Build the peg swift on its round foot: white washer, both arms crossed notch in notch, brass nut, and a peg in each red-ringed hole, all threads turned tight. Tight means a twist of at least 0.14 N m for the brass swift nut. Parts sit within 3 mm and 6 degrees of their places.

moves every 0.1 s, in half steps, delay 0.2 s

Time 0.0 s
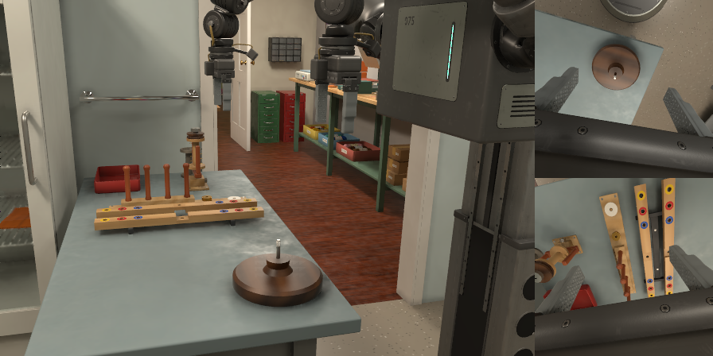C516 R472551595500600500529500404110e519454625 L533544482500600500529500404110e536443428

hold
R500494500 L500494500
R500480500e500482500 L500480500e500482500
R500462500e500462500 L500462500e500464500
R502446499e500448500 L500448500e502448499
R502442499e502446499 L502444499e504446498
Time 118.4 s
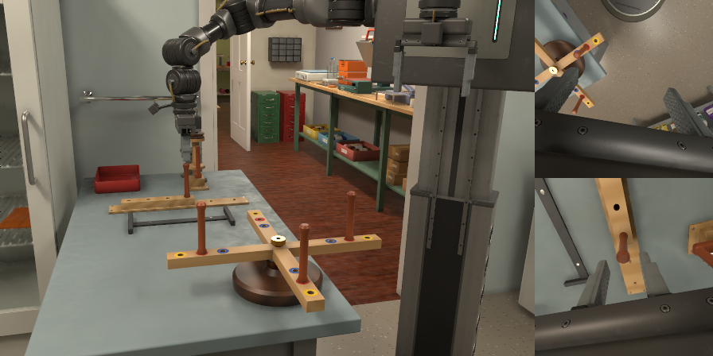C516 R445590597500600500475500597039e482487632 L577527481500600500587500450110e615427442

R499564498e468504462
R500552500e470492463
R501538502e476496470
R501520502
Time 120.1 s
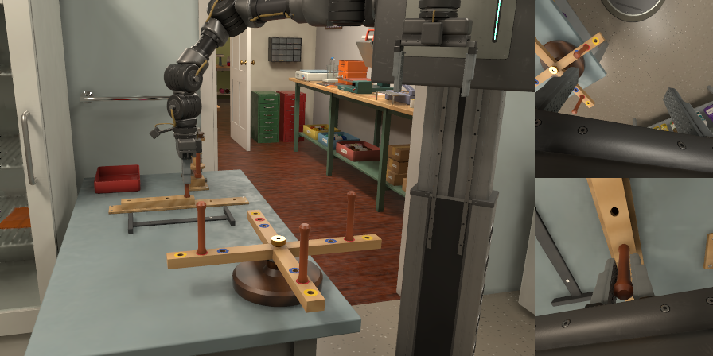C516 R445605597500600500475500597018e475487623 L577527481500600500587500450110e615427442

R518444473
R537434444
R558444411
R571460391
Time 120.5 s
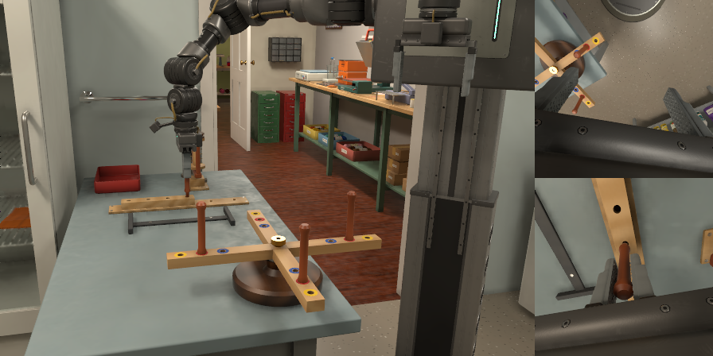C516 R447598594500600500475500597018e478485627 L577527481500600500587500450110e615426442

R578474378
R580480377
R580482377
R579482380
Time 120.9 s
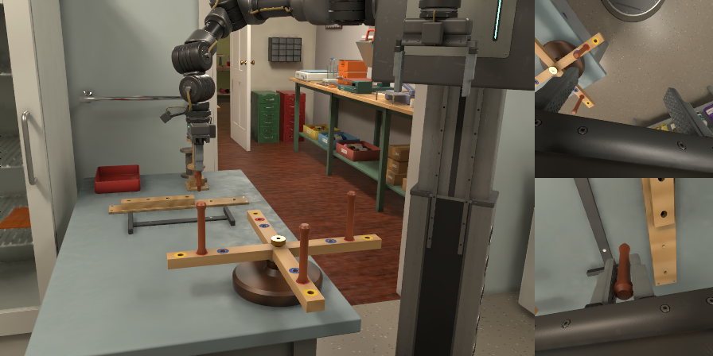C516 R460590573499600500475500597018e472485619 L577527481500600500587500450110e615426442

R579480380
R580480377
R580482377
R580482377e462504335
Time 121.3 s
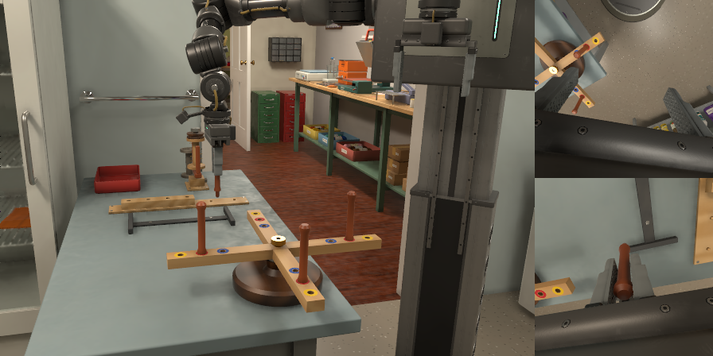C516 R475586550499600500475500597018e462487599 L577527481500600500587500450110e615426442

R578482383e476492326
R572482388e493490329
R565488403e503494353
R554496420
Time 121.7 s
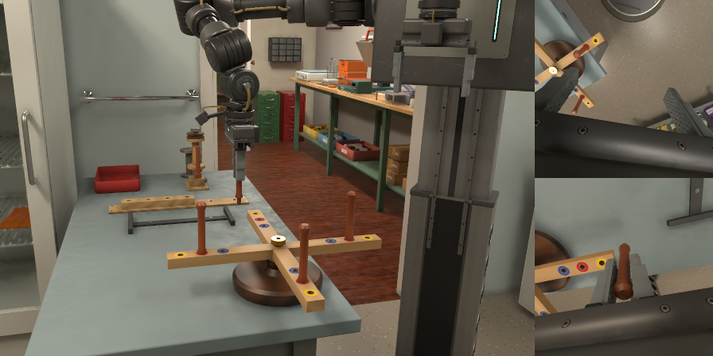C516 R490583527499600500475500597018e457487566 L577528481500600500587500450110e616427443

R535506449
R518510473
R506510490
hold
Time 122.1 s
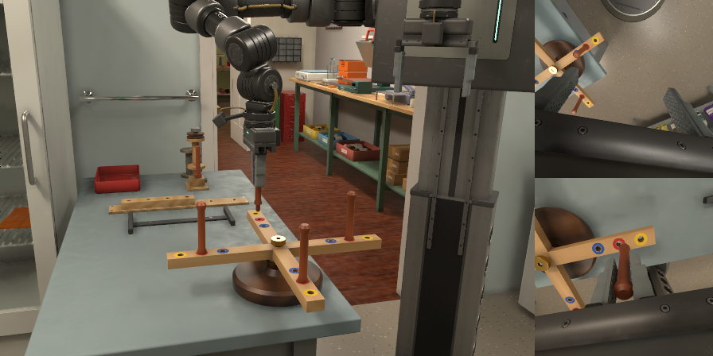C516 R499583513500600500475500597018e458487549 L577527481500600500587500450110e615427443

hold
hold
hold
R497504499
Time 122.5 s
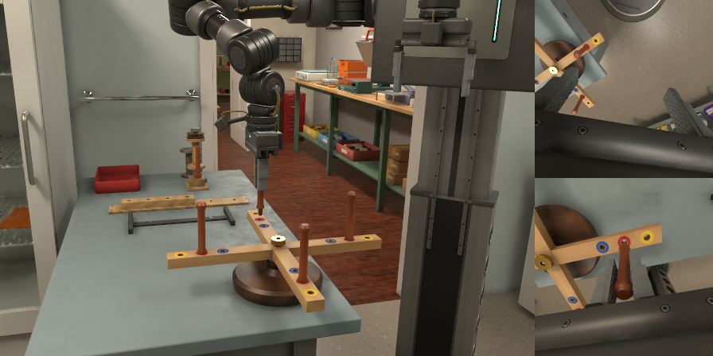C516 R499584513500600500475500597018e459488549 L577527481500600500587500450110e615427443

R497508499
R497512499
R500512500
R500512500
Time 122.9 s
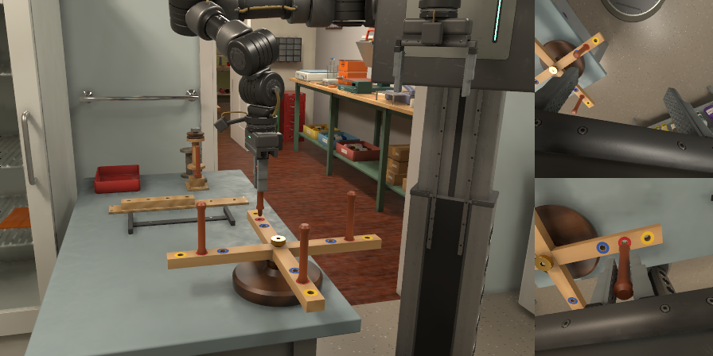C516 R499584513500600500475500597018e459488549 L577527481500600500587500450110e616427442

R500512500
R500512500
R500512500
R500510500
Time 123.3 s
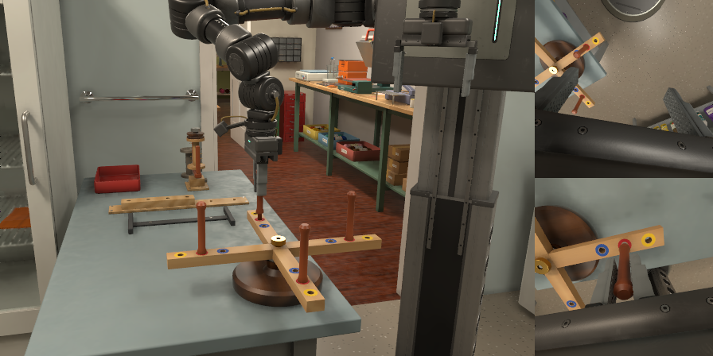C516 R499587513500600500475500597018e459490549 L577527481500600500587500450110e616427442

R500512500
R500512500
R502512499
R502514499
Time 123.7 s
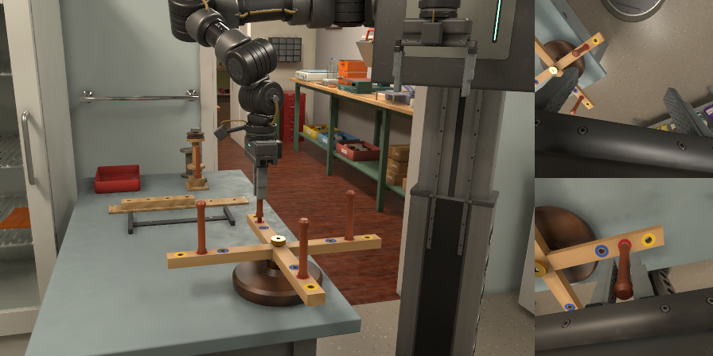C516 R499589513500600500475500597018e459492549 L577527481500600500587500450110e615427443

R500514500
R499514498
R499514498
R500514500
